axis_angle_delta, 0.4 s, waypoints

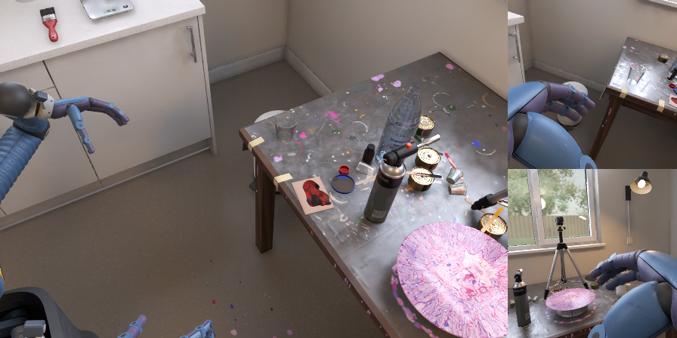R 567 -337 341, 76 41 -50, 63 -65 42, 116, tips 15 -27 139, 23 111 142, 6 111 142, -11 112 137. L 603 275 209, 43 -67 -61, -79 -60 11, 116, tips 15 27 139, 23 -111 142, 6 -111 142, -11 -111 137. Camera 573 -611 1033, 30 56 -78, 88 -48 -1

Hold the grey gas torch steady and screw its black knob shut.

right position: 3.3 1.2 -0.7; rotation: -0.42 -0.75 -0.51 2.6; gripper: 10.9; thumb: 0.0 0.8 0.2; index: 0.0 -0.8 0.0; middle: 0.0 -0.8 0.0; ring: 0.0 -0.8 0.0
left position: 4.1 -2.2 -0.5; rotation: -0.63 -0.36 -0.69 2.8
